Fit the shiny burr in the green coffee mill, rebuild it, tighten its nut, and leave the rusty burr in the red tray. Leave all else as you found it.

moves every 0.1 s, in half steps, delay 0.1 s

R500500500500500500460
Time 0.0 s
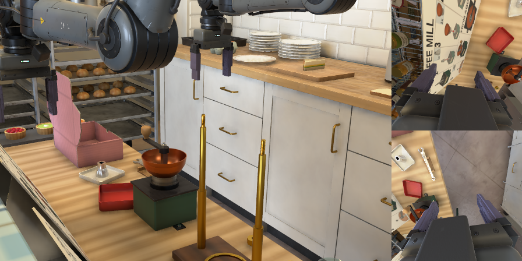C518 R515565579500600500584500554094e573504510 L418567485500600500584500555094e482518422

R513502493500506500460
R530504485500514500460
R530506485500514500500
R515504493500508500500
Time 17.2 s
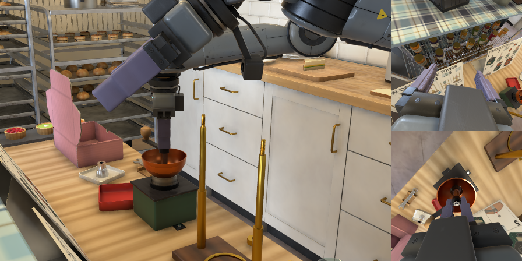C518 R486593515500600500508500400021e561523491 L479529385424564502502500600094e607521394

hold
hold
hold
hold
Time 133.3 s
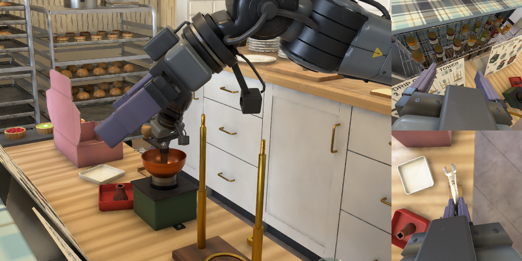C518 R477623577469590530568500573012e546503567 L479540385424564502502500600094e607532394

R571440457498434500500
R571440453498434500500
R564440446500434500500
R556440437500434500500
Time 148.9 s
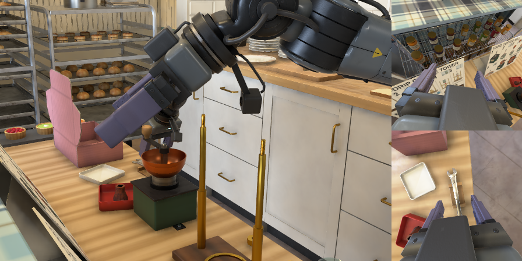C518 R475619576474590533579501561074e553509563 L479540385424564502502500600094e607532394

R535418473
R533426473
R524442478
R517462488
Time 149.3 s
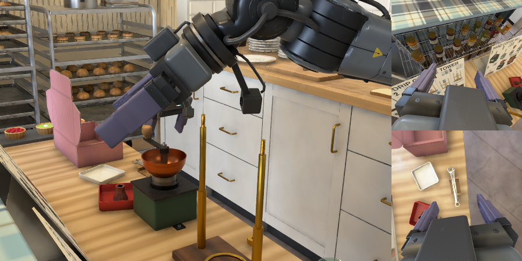C518 R482602570473591533579501561094e562498574 L479540385424564502502500600094e607532394

R509482495
hold
R500500498
hold
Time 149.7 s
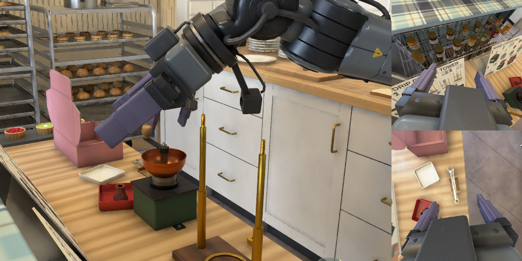C518 R484598569474591533579501561094e564495576 L479540385424564502502500600094e607532394

hold
hold
hold
hold
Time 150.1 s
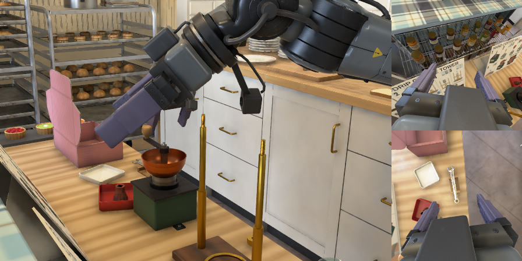C518 R484598569474591533579501561094e564495576 L479540385424564502502500600094e607532394

hold
hold
hold
hold
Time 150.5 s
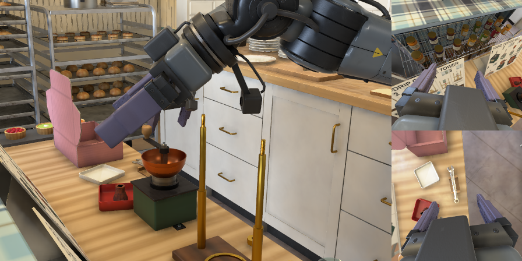C518 R484598569474591533579501561094e564495576 L479540385424564502502500600094e607532394

done
